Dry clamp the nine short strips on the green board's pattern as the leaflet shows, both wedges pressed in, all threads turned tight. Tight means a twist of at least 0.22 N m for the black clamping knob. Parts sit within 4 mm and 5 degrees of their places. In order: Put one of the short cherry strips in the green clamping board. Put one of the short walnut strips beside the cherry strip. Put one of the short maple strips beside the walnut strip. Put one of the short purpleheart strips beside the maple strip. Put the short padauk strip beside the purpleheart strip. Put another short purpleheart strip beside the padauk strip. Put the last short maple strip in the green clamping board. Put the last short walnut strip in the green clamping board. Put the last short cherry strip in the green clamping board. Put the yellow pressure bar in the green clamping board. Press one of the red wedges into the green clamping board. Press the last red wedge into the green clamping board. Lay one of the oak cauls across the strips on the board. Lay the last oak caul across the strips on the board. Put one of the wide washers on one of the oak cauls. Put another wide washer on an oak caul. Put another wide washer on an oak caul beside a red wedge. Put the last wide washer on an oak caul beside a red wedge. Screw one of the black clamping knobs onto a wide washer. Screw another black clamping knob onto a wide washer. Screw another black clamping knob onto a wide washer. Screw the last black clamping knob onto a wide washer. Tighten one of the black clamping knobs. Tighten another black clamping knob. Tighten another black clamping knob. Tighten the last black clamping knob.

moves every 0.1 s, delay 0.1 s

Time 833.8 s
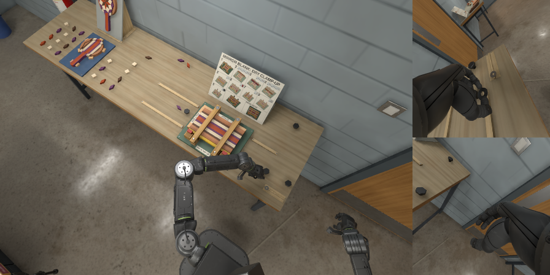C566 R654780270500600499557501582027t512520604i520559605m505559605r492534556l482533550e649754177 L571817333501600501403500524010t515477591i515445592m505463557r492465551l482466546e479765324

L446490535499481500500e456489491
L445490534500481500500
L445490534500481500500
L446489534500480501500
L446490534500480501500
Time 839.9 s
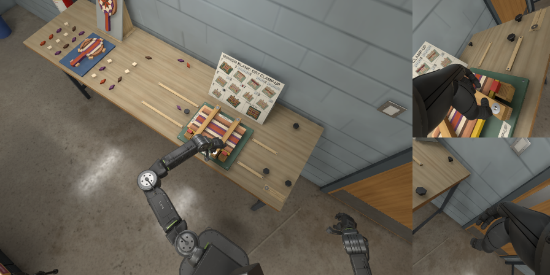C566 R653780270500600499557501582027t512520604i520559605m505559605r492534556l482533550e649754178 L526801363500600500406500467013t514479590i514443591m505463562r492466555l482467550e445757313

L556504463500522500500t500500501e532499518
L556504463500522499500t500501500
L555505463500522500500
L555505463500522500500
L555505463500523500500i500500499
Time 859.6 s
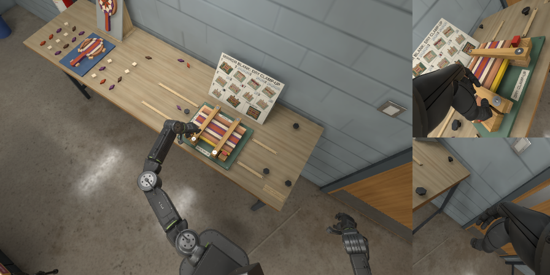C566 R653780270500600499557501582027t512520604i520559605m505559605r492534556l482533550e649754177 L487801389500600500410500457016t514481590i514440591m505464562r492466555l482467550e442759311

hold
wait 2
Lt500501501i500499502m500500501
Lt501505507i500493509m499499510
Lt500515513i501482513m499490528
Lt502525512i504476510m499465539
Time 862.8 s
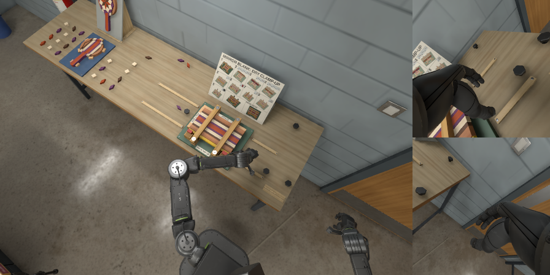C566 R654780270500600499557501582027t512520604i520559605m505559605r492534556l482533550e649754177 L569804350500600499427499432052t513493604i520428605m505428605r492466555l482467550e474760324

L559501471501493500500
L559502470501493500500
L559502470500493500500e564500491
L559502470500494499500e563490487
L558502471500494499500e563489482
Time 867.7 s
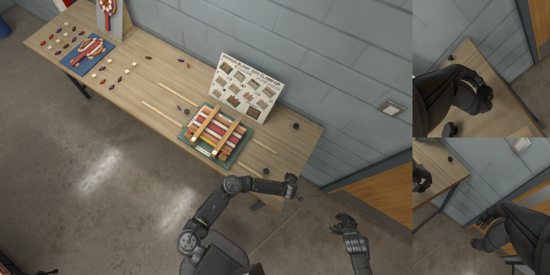C566 R654780270499600499557501582027t512520604i520559605m505559605r492534556l482533550e649754177 L622825325501600500442500418029t513481604i520439605m505440605r491465547l482465543e533770308

L471456469500509500500e474468521
L465462462500510501500e474461519
L462466459500511501500e473449515
L460469458499511501500e476448510
L460469458499512501500e477447505
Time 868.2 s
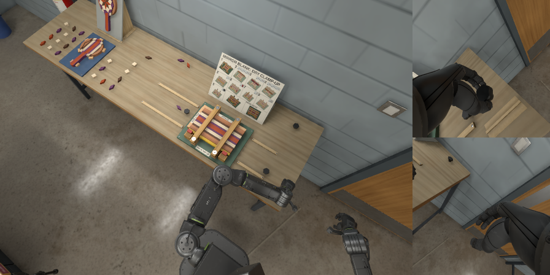C566 R654780270499600499557501582027t512520604i520559605m505559605r492534556l482533550e649754177 L609808310502600501432502427029t513481604i520439605m505440605r491465547l482465543e522754317

L461471460499511502500e478458503
L472479471499508502500e485473501
L484489485
hold
hold
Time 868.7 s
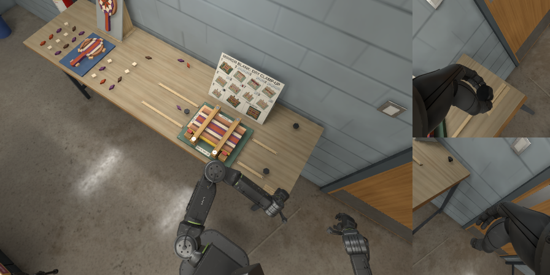C566 R654780270500600499557501582027t512520604i520559605m505559605r492534556l482533550e649754177 L598799298501600501423501436029t513481604i520439605m505440605r491465547l482465543e514739318

hold
hold
B506505502
B515513507
B526522512
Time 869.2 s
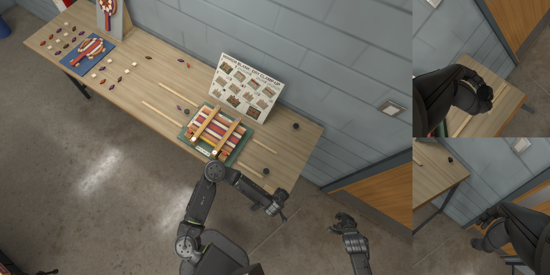C566 R653780273499600500556500583027t512520604i520559605m505559605r492534556l482533550e649754183 L597798301500600501424500435029t513481604i520439605m505440605r491465547l482465543e512738322

B535530516
B542536518
B545540520
B547541521
B545539520
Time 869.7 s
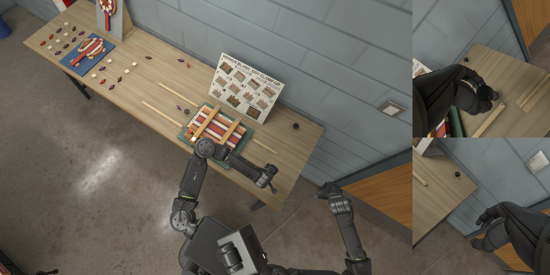C566 R644780313500600499550501586027t512520604i520559605m505559605r492534556l482533550e646754220 L586799337500600500428500430029t513481604i520439605m505440605r491465547l482465543e500738350

B541535518
B534529515
B526522512
B515513507
B507506503
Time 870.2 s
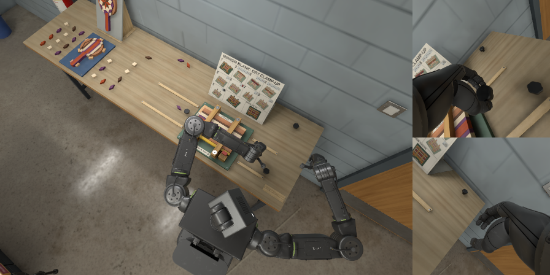C566 R635780341500600499546501589027t512520604i520559605m505559605r492534556l482533550e643754247 L576799362500600500432500427029t513481604i520439605m505440605r491465547l482465543e491738370

B509506504
L501499497 B518512508
B529519513
B539525517
B546530519
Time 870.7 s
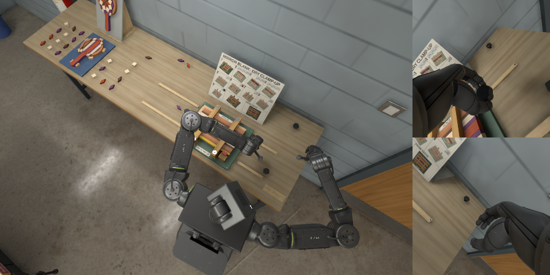C566 R632780354499600500543500590027t512520604i520559605m505559605r492534556l482533550e642754260 L573798372500600500434500425029t513481604i520439605m505440605r491465547l482465543e487739378

B549533521
B549533521
B546531520
B541528518
B534523515
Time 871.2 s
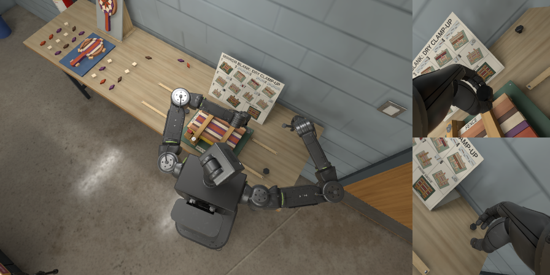C566 R619780397500600499536501593027t512520604i520559605m505559605r492534556l482533550e637754306 L558799411500600500441500420029t513481604i520439605m505440605r491465547l482465543e472738411

B525516511
Lt502485497r500499499 B514509506
hold
hold
hold
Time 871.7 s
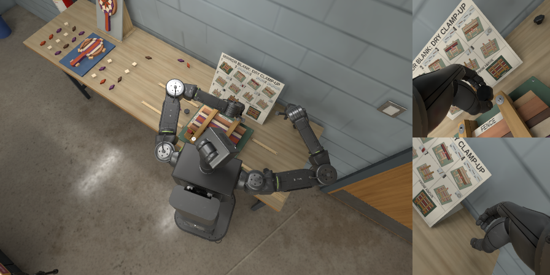C566 R615780407500600499534501594027t512520604i520559605m505559605r492534556l482533550e635754316 L554799420500600500442500418029t513481604i520439605m505440605r491464547l482465542e468738418

hold
hold
hold
hold
hold
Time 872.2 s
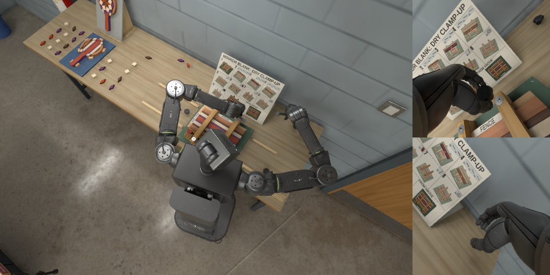C566 R616780408500600499534501594027t512520604i520559605m505559605r492534556l482533550e635754317 L554799420500600500442500418029t513481605i520439605m505440605r491464547l482465542e468738418

hold
hold
hold
L499510502
L499520503499500499500
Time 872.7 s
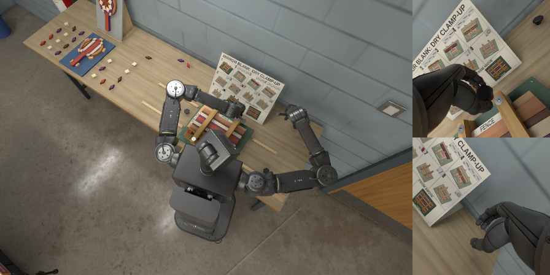C566 R616780407500600499534501594027t512520604i520559605m505559605r492534556l482533550e635754317 L554799420500600500442500418029t514481605i520439605m505440605r491464547l482465542e468738418

L499525504
L498522504
L498515502500500499500
L498510501
hold
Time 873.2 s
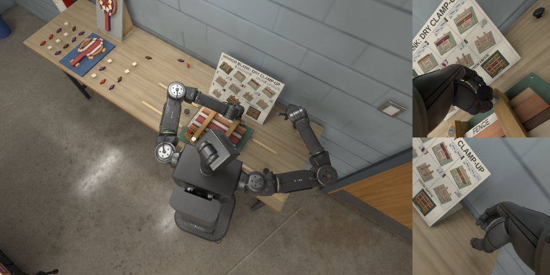C566 R616780407500600499534501594027t512520604i520559605m505559605r492534556l482533550e635754317 L554808422501600499442500418029t514481605i520439605m505440605r491464547l482465542e468745419

L499502499
hold
hold
Lt500485496m500506498
hold
hold
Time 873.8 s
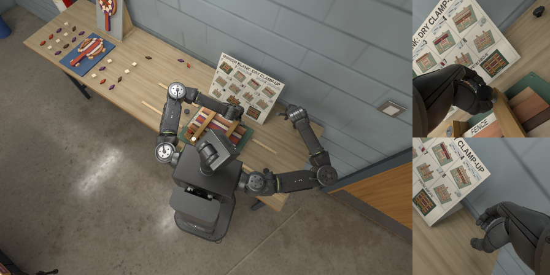C566 R616780407500600499534501594027t512520604i520559605m505559605r492534556l482533550e635754317 L554809422501600499442500418029t513481605i520439605m505440605r491464547l482465542e468745419

L499501499
L499503499
L499505499
L499504500
hold
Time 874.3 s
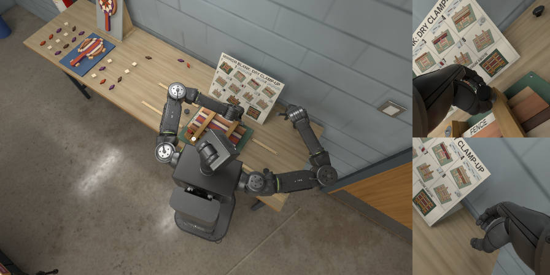C566 R616780407500600499534501594027t512520604i520559605m505559605r492534556l482533550e635754317 L554810422501600499442500418029t513481604i520439605m505440605r491464547l482465542e468746419

hold
hold
L499501500500523500500e486497501
L499501500500545500500
L498501500500559499500
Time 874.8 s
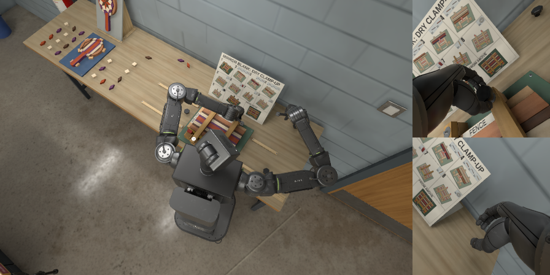C566 R616780407500600499534501594027t512520604i520559605m505559605r492534556l482533550e635754317 L555810422500600499432499427029t513482604i520440605m505440605r491464547l482465542e465745420

L498501500500561499500
L499500500501559498500
L500500501501557498500
L500500501501556498500
L500500500500561498500
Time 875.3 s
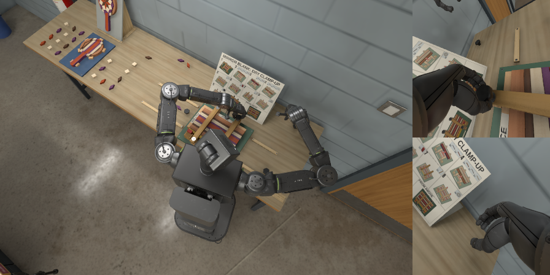C566 R616780407500600499534501594027t512520604i520559605m505559605r492534556l482533550e635754317 L555810422499600500400499505029t514481604i520439605m505440605r491464547l482465542e460751420

L500500499499565498500
L500500498499569498500e548526495
L500500498499565498500e556506492
L500497498499545498500e544494493
L499494498499523499500
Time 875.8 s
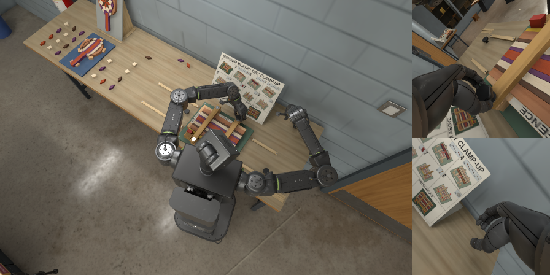C566 R616780407500600499534501594027t512520604i520559605m505559605r492534556l482533550e635754317 L555811422501600500445501584029t514481604i520439605m505440605r491464547l482465542e476759419

hold
hold
Lt498486497
hold
hold
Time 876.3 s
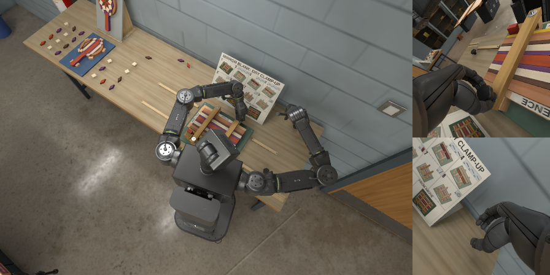C566 R616780408500600499534501594027t512520604i520559605m505559605r492534556l482533550e635754317 L555810422501600499456502590029t514481604i520439605m505440605r491464547l482465542e478758418

R509507502500492500500t500496501i500504500m500504500 L499497499t499489498i500506499m500504499
R520516505500485500500t500490501i500510500m500509500 L499499499t500497500i500501500m500501500
R529522507501479500500t500488500i500512500m500512500 Lt500501500i500499500m500499500
R531524507501478500500 L499498499t500501500i500498500m500499500e501495499
R531524508501477500500m500504500e500508499 L497487500500499500500t500501500i500498500m500498500e500484500
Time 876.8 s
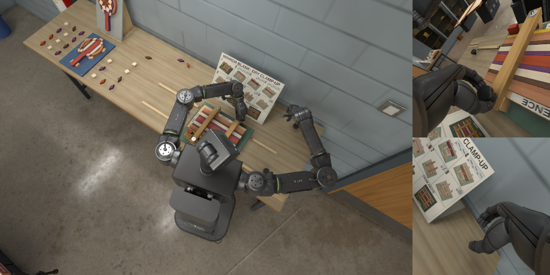C566 R623786409500600499517501599047t512510605i520569606m505569605r492534556l482533550e635757314 L555810422501600499456502590032t513483605i520438605m505439605r491464547l482465542e478758418

R531524508501477499500 L494475501500497500500t500502500i500497500m500497500e495477501
R531524508501478499500 L487473504500490500500t500506500i500494500m500494500r500500501l500500501e480478503
R531524508501478499500 L479480508500483500500i500495500m500494500r500501503l500501503e468485505
R530524508501477500500 L473487511500478500500r500502506l500502505e460489505
R530525508501477500500 L471490512500477500500r500500504l500501503e459494504
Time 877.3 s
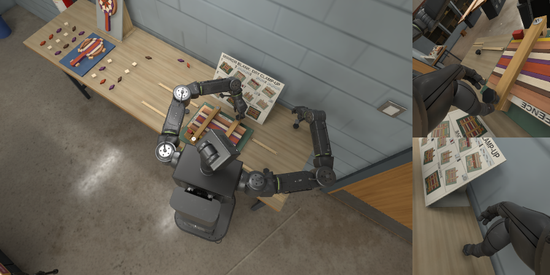C566 R635796413500600499486501599052t512507604i520572605m505572605r492534556l482533550e635759316 L552802423501600499447501585043t513488605i520432605m505433606r491465548l482465544e472750419

R529531507501478499500 L471491512499476500500r500500502
R526539507501481499500 L472492511499476500500t499500500r500500502l501500501
R519545504501486499500 L472492512499476500500
R511547502500491499500 L472492512500476500500l500500501
R504534500 L472491512500477500500r500500502l500500501
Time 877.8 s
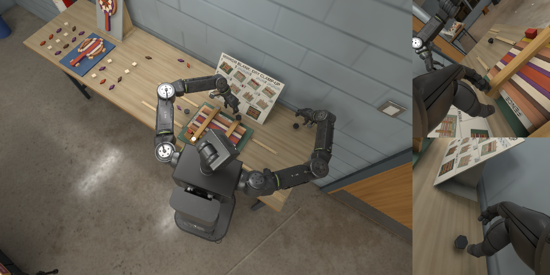C566 R648810416499600500457499590052t512507604i520572605m505572605r492534556l482533550e632766328 L540799429501600499420501561046t513490605i520431605m505432606r492466553l482467547e453747420

L472491511500477500500l500500501e467487492
R499504499 L472491511499477500500l500500501
L472491511500476500500l500500501
L472491512500476500500
L472491512500476500500
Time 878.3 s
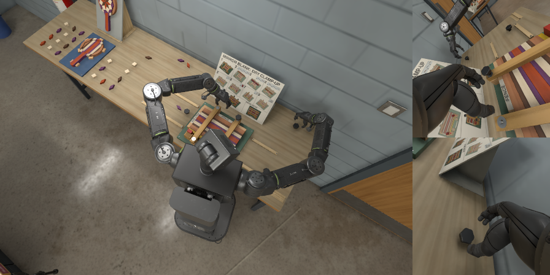C566 R649819416500600500453500588052t512507604i520572605m505572605r492534556l482533550e631770330 L529795434501600500404501529046t512490605i520431605m505432606r492466555l482467549e438742416

L472491512500476500500l501500501
L472492512500476500500e476487486
L472492511500477501500
L472491511499477501500
L472491511499477501500
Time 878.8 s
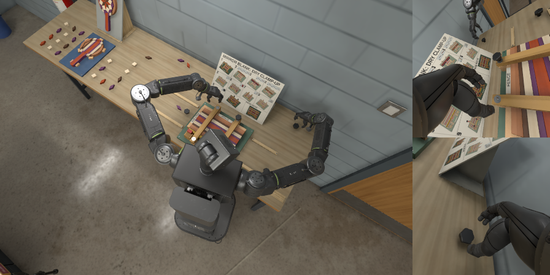C566 R649819417500600500453500588052t512507604i520572605m505572605r492534556l482533550e631770330 L517792440501600500400501493046t512490605i520431605m505432606r492466555l482467550e426737410

L473491512500476500500
L473492512500476500500
L473492512500476500500
L472491511500476501500
L472491511500476501500
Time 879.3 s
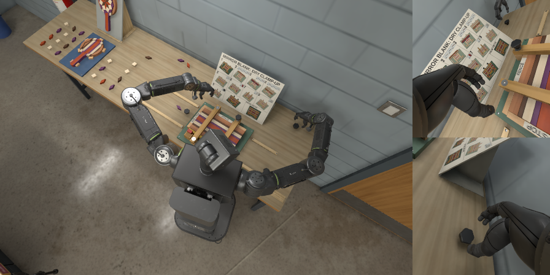C566 R649819417500600500453500588052t512507604i520572605m505572605r492534556l482533550e631770331 L504788446501600500411501455046t512490605i520431605m505432606r492466555l482467550e415734403

L472491511500476501500
L473492512500477500500e487504491
L473492512500477500500e489507493
L473492512500476501500
L472491512500476501500
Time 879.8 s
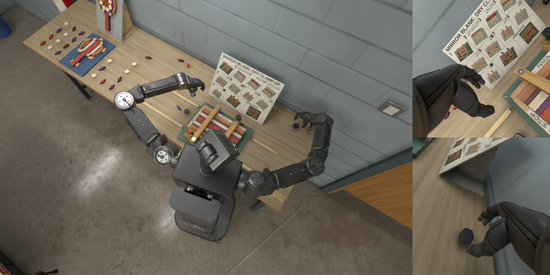C566 R649819417500600500453500588052t512507604i520572605m505572605r492534556l482533550e631770331 L494785451501600500429500429046t512490605i520431605m505432606r492466555l482467550e410735399

L473491511500476501500
L473491511500476501500
L474492510500477501500
L482495507501484501500
L490497503
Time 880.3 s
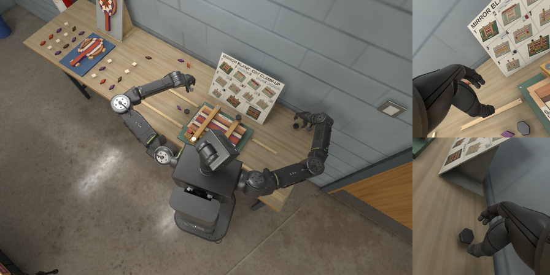C566 R649819417500600500453500588052t512507604i520572605m505572605r492534556l482533550e631770331 L482781456500600499459500409046t512490605i520431605m505432606r492466555l482467550e407735396

hold
L499499499500500500500
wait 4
L500500499
hold
hold
hold
R498510500
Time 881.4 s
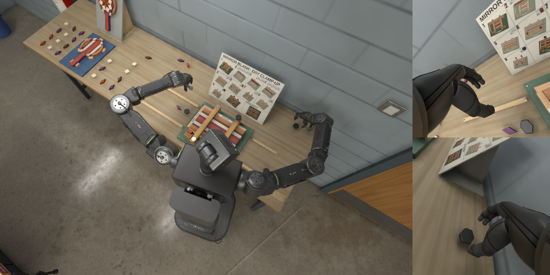C566 R649819417500600500453500588052t512507604i520572605m505572605r492534556l482533550e631770331 L480781457500600500465500406046t512490605i520431605m505432606r492466555l482467550e406735395

R497521502t500504500i500498500m500497500
R497527502t500507500i500496500m500495500
R498527501i500496500m500495500
R499522499t500505500i500495500m500495500
R499517499i500495500m500496500
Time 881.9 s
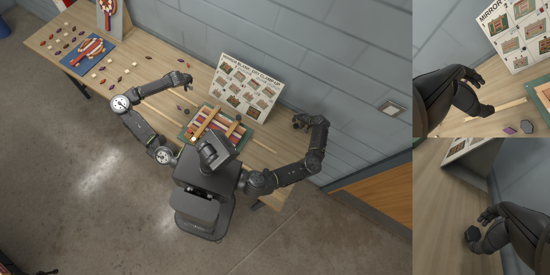C566 R649828417500600500453500588041t513513604i520568605m505567605r492534556l482533550e629773332 L480781457500600500465500406046t512490605i520431605m505432606r492466555l482467550e406735395

R499509499t500503500i500498500r500500499
Rt500501500i500498500
Rt500503500i500497500m500498500
Rt501508499i499494499m500495499r500500498l500501498
Rt500504500i500495500m500495500r500500501l500500501
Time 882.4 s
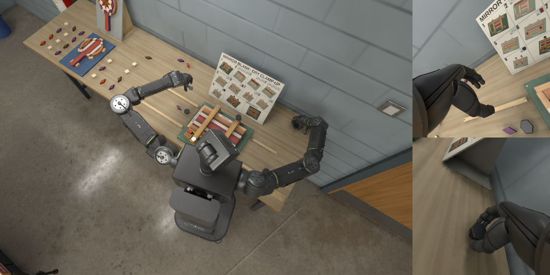C566 R648832417500600500453500588032t513517604i520562605m505562605r492534555l482533549e628775333 L480781457500600500465500406046t512490605i520431605m505432606r492466555l482467550e406735395

Rt500499500i500499500m501500500l500500501
Rt500505499i500497499m500498499r500500501l500500501
Rt501512498i499495499m500496499r500500497l500500498
Rt501516497i499493499m500494498r500500497l501500498
Rm500494498l501500498
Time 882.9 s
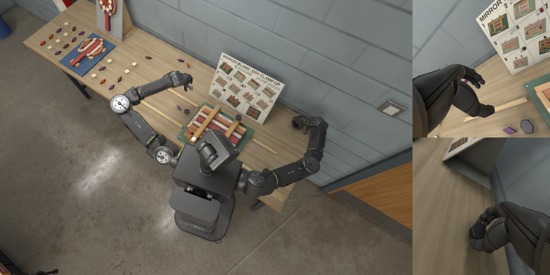C566 R648832417500600500453500588030t513519604i520561605m505561605r492534553l482533548e628775333 L480781457500600500465500406046t512490605i520431605m505432606r492466555l482467550e406735395

Ri499491498m500492498r500500498l501500498
Rr500500498
Rr500500498l500500498
Rt501515497r500500498l500500498
hold
R499496499t501515496r499500498l500501498
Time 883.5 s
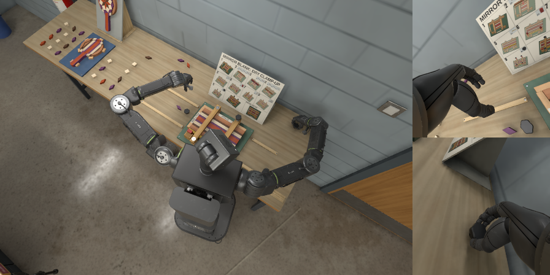C566 R648832417500600500453500588029t513518604i520560605m505560605r492534551l483533546e628775333 L480781457500600500465500406046t512490605i520431605m505432606r492466555l482467550e406735395

R497480499501499500500e504489498
R492463500501496500500
R480454502500490500500r500501499l500501499
R468455503500484500500
R459463505500479500500
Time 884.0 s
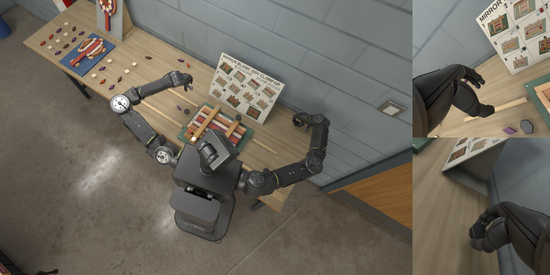C566 R645820418500600500447500585029t513519604i520560605m505560605r491534548l482534543e630769332 L480781457500600500465500406046t512490605i520431605m505432606r492466555l482467550e406735395

R454470506500477500500
R452474507499476500500r500501499
R452475507499476500500e494489520
R452475507500475500500e494482522
R452476507500475501500e492480523
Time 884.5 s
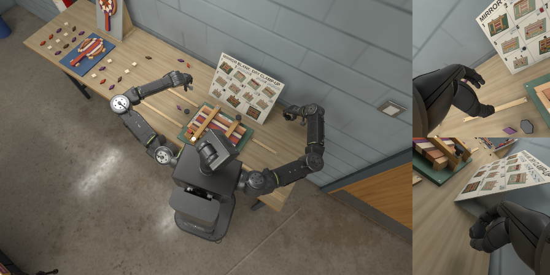C566 R627809421501600500424501565029t513519604i520560605m505560605r492535547l482535543e629767336 L480781457500600500465500406046t512490605i520431605m505432606r492466555l482467550e406735396

R451476507500476501500e491477525
R454477506499477501500e489479525 Le502497501
R468483504499484500500e491484518
hold
hold
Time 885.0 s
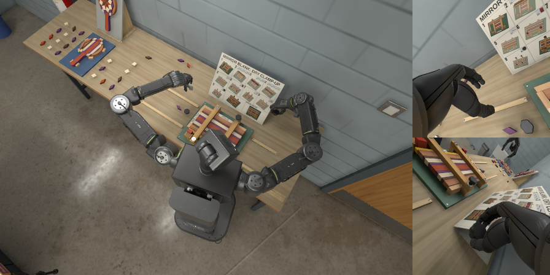C566 R608799424501600500407500536029t513519604i520560605m505560605r492536547l482535543e626758344 L480781457500600500465500406046t512490605i520431605m505432606r492466555l482467550e406735395

R499499499
hold
hold
B498507506
B493520517
